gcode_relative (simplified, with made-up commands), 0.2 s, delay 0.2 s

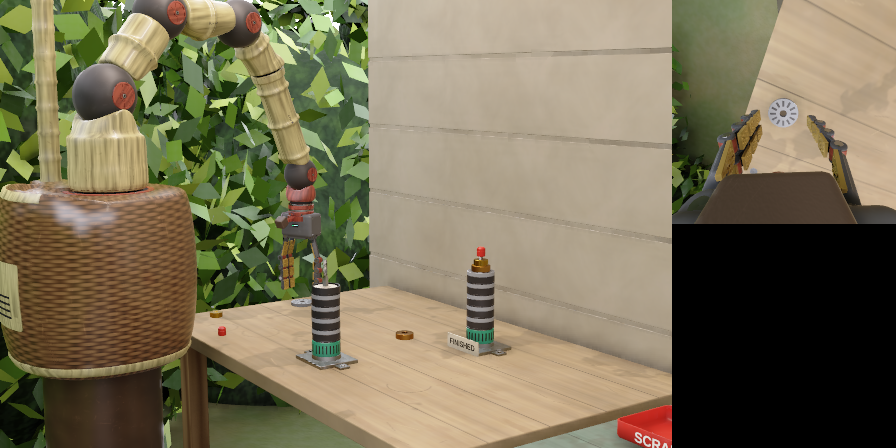R 593 176 56, -1 0 -100, 41 -91 0, 74. Base. Camera -653 -1913 581, 54 83 -15, 84 -54 -1

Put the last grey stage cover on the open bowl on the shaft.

G91 G1 X0.7 Y1.4 Z-15.2 A0.2 B-0.1 C-0.8 S74.3
